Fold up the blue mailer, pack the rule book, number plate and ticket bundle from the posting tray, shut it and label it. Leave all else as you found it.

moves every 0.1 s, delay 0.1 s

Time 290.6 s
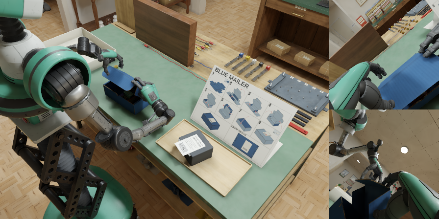C545 R466723504445528579473405515064t515507624i524586626m506586625r490541566l479539560e454701406 L435713527509599506429511430064t515492624i524414625m506414626r490460566l479461559e331694523

L509525493501495501500
L505524499506499496500
Rt500501500m500501500 L502520500509500492500
L500512500507501493500
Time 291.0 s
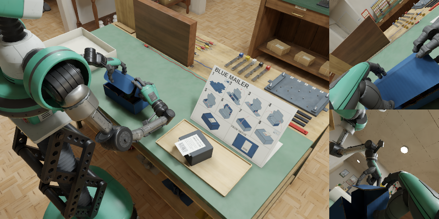C545 R466723504445528579473405515065t515506624i524586626m506585625r490541566l479539560e454701406 L439722524509599512435515425065t514493624i524413625m506414626r490460566l479461559e337698518

hold
Lt502499500
Rt500502500 Lt502499501
Rt499503500 L500502500501500500500t501498500i500504500m500503499
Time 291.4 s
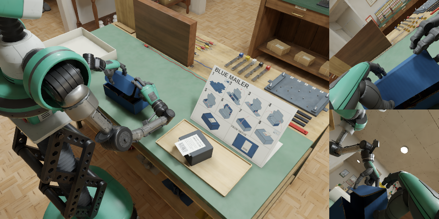C545 R466723504445528579473405515065t515506624i524586626m506586625r490541566l479539560e454701406 L439724524514598516436521426065t514493624i524413625m506414626r490460566l479461559e333698517

L500504499504500497500t501498500i500505500m500505500
R501499500 L500506498506500494500t500499500i500501500m500501500e492500499
R501499499 L500507497508501493500t501492500i500503500m500502500r500500499l500500499
R501499499 L500507497508501493500t502490500i500503500m500503499r500500498
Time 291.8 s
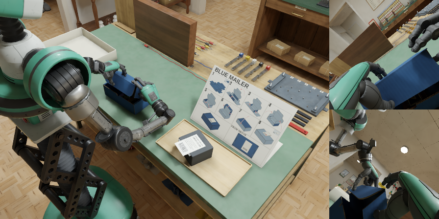C545 R467723503445528579473405515064t514507624i524586626m506586625r490541566l479539560e455701406 L439725524519596521437528428063t514494624i524416625m506416625r490460566l479461559e332698516

R503500497501500499500 L501508498508501493500i500504500l500500498
R505499495502499498500t501502501 L501509498508500493500t502492500i500504500m500504500
R509498492504498496500 L500510499508500493500t502492500i500505500m500504500r500500499
R513497489506498494500t501500500 L500512499507500493500
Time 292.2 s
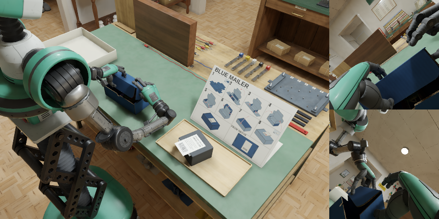C545 R468722502445528579471405513062t515509625i524586626m506586625r490541566l479539560e455701405 L440728524528590532440543432055t514489624i524419625m506419625r490460563l478461557e328699514

R515496487506498494500 L500512500506500494500t501492500i500504500m500503500
R514496487504498495500t500498500 L500512500505500495500m500503500
R514492488501500499500t500499500 L498512499504500496500i499504500
R514488487497502503500 L498512499
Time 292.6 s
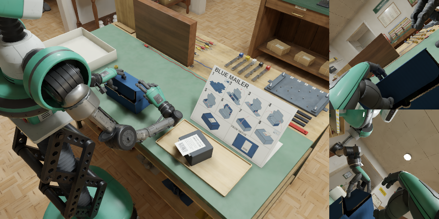C545 R473720497445527579463407506063t515508625i524586626m506586625r490541566l479539560e458699406 L440732523535585540444553436052t515487625i524420625m506421625r490460563l478461557e326699512

R514487487495503505500 L498512499502500498500
R513488488495502505500 L498511499
R509492493 Lt501494499i500503500
Lm500503500
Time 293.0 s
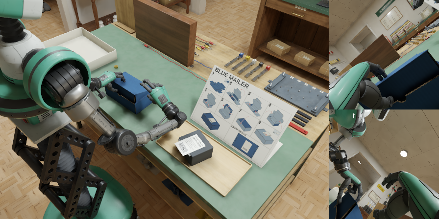C545 R479715491446528579469406513063t515508625i524586626m506586625r490541566l479539560e459698400 L439735522537583542446556438048t515484624i523421625m506421625r490460563l478461557e324700510

Lt500497500l501500499
hold
Lt500497500r500500499
hold
Lr500499499
R501501501 Ll500500499
Lr500499499
